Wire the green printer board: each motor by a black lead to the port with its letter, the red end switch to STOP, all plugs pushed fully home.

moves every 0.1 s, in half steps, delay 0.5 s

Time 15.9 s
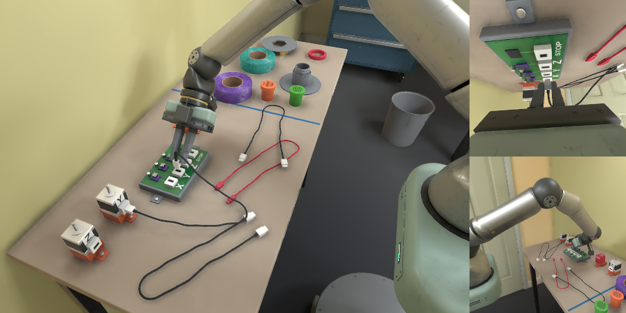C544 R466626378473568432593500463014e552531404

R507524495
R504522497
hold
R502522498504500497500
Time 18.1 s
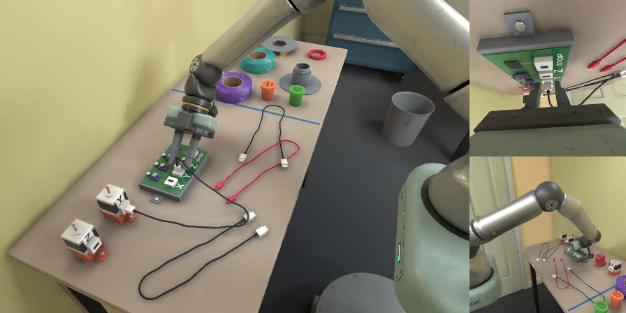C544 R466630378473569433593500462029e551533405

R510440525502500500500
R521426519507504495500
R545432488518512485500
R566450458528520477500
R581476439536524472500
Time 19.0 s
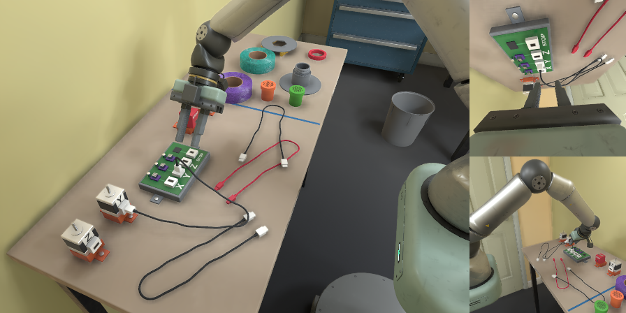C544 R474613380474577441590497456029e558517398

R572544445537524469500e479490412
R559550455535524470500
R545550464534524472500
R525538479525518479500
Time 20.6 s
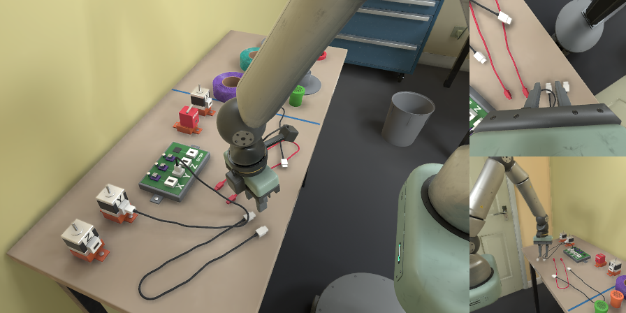C544 R510630352515598509556500417029e551496342

R477508486
R482504487
R488502492
hold
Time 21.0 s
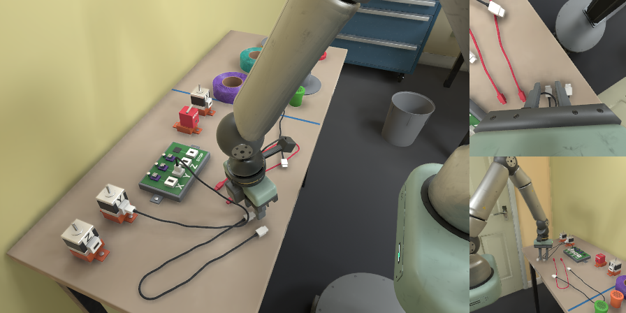C544 R509637352515598509556500417029e546500341

hold
R500500500
hold
R500500500500498500471
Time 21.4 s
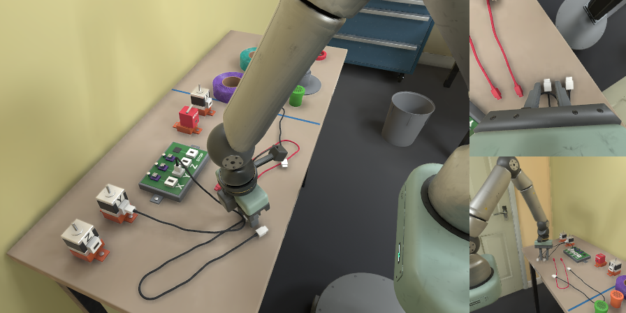C544 R506639349515598510556500417029e542503340

hold
R500500498
hold
hold
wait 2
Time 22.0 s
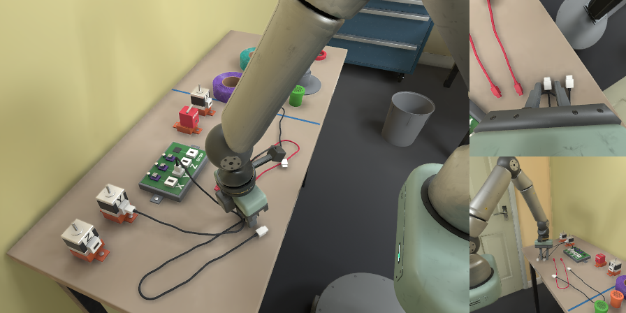C544 R505639349514598510557500418014e542503340

hold
R503494493
R507488485
R513478469
R513470457
R505464448500496500500e528478483
R489464447500488500500
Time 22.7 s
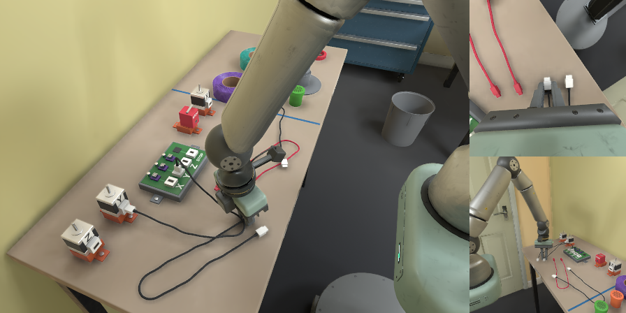C544 R505639348514598510557500418014e542503340

R459474460500468500500
R437488474500448498500
R426494482500434498500
R424494483500426500500
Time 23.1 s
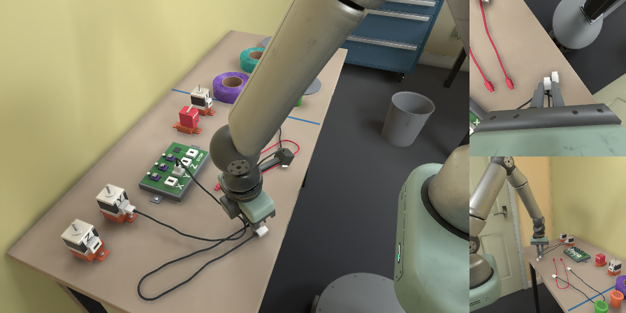C544 R508634341514599510557500418014e546500336

R424494485500424502500
R422494485498422502500
R424494483498422500500e475522521
R426494482500424500500e473524523
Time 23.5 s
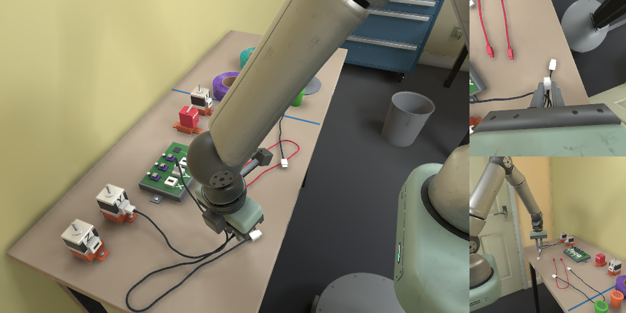C544 R497629333512598514579499439014e547499333

R424494485500424502500
R424494485500422502500
R424494485500422500500
R424496485500424500500
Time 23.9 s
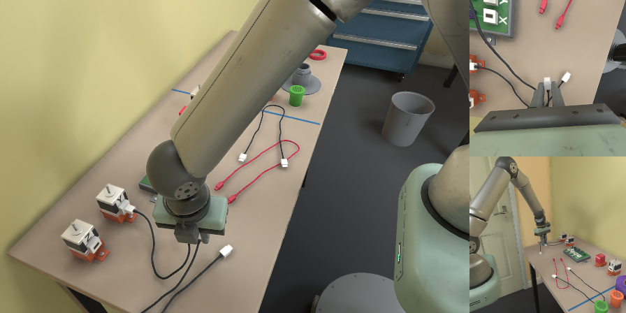C544 R480627329502599517600499494014e541504334

R427502486498426500500
R429508488498432502500
R440520496500448502500
R456528503500466500500
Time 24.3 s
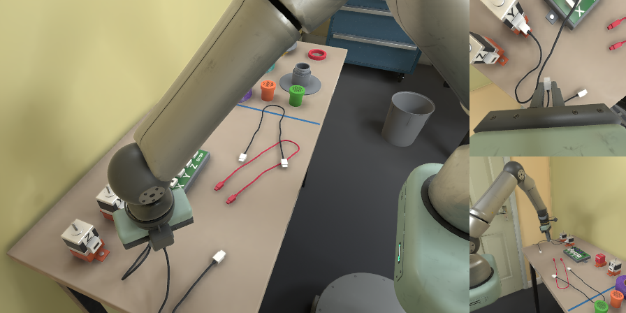C544 R463626325491598515586499551014e535510339

R473524507500484500500
R485514505
hold
hold
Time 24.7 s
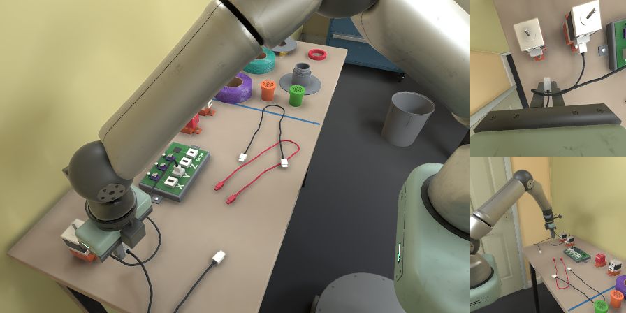C544 R447627323485598508548500588014e528519345

R500500502
hold
hold
R492500503
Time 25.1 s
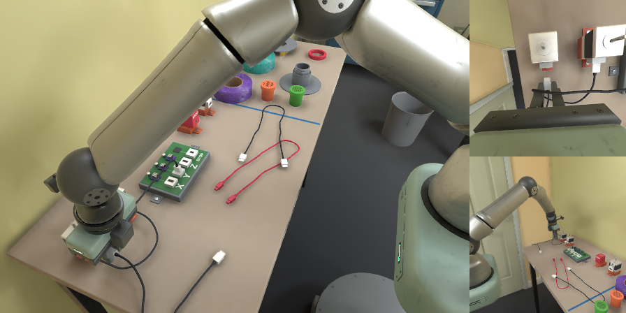C544 R442631324484598507538500593014e524526347

R483500507
R477502510e492520512
R477500510
R478500504
R478498502500498502500
R486498511
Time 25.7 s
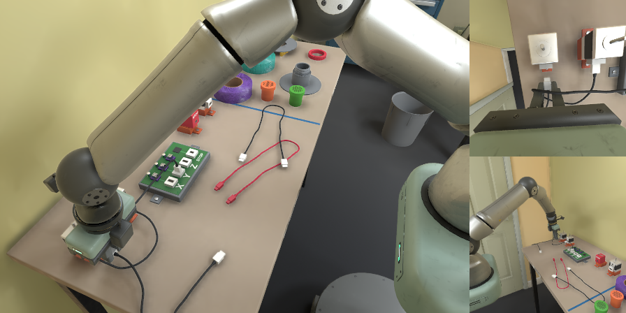C544 R441631324484598507538500592014e523527347

R491498520
R491498518
R486498513
hold
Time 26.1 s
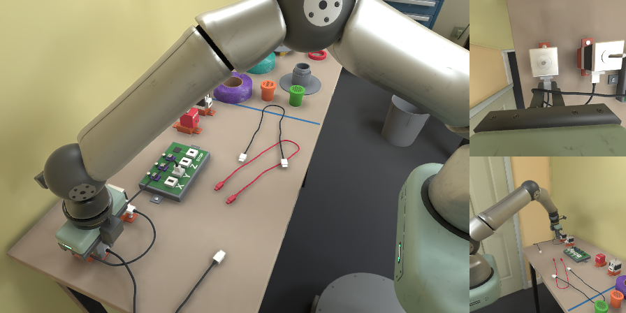C544 R437631326485599507538499592014e521531348

hold
R495500505
R502500500
R504500499
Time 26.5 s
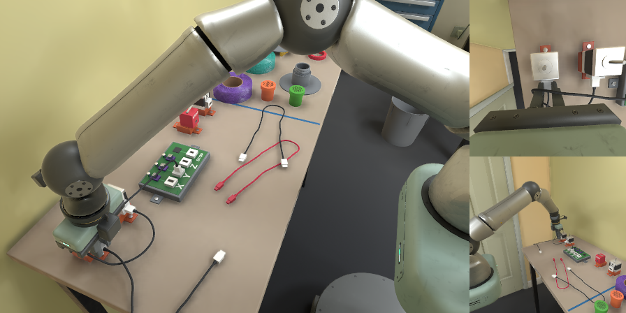C544 R436631326484599505537501593014e521532349

R504500499
hold
hold
R504500499500500498515
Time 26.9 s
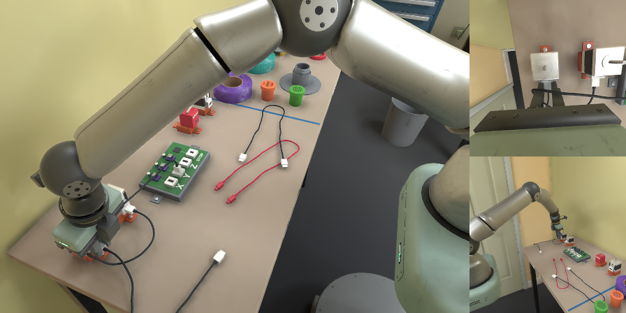C544 R436631326485599506537500593014e521532349

hold
hold
hold
R500496498
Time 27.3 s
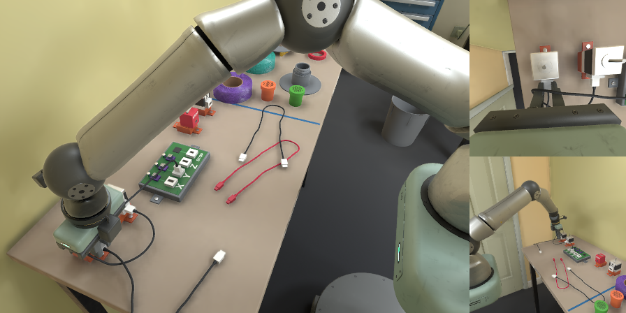C544 R436631326483598507537500593014e521531349

R502486498
R506470497
R510450496500502500500
R515436495504510501500
R524430496509522503500
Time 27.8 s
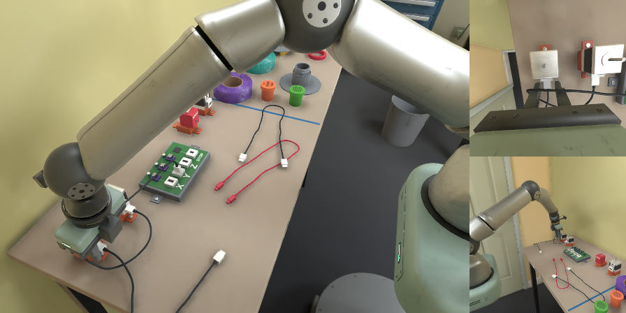C544 R436631326484598507537500593029e521531349

R542446495515538504500
R562476497521554506500
R575502499526562508500e530464436
R579512501526566508500
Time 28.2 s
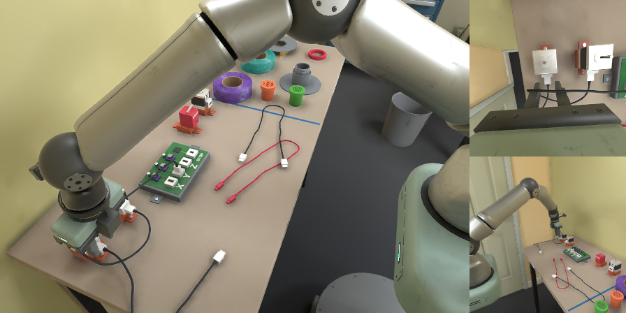C544 R437625326484598507538500593029e524527348

R580518503526566508500
R581518500526566508500
R579518501526566508500
R579516501525566506500
